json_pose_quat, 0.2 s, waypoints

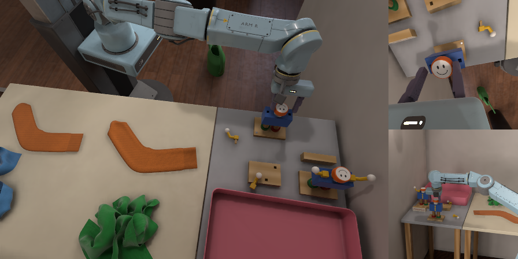R 773 -163 150, 7 -34 -94, -98 -22 0, 53. Camera 713 -565 701, -22 38 -90, 91 40 -5
{"arm": {"position": [0.773, -0.163, 0.150], "rotation": [0.112, 0.769, -0.614, 0.136], "gripper": 0.053}}

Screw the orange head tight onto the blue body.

{"arm": {"position": [0.770, -0.159, 0.164], "rotation": [0.110, 0.769, -0.614, 0.138]}}
